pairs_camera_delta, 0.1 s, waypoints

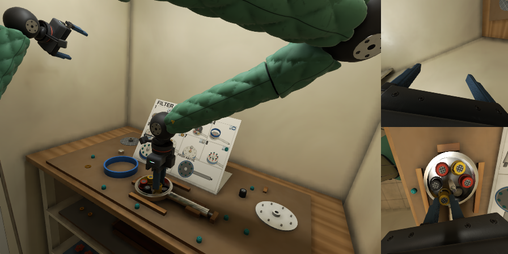R -108 192 713, -12 94 32, 36 -26 90, 25. L -463 -330 837, 25 -6 97, -67 71 22, 110. Base. Camera 486, 12 -94 -32

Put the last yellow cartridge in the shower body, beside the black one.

R: position x=+0 y=+3 z=+1 rotation rx=-0.1 ry=-0.1 rz=+0.3 grip=-4 | L: position x=+0 y=+0 z=+0 | base forward=+0 left=+0 turn_left=+0.0
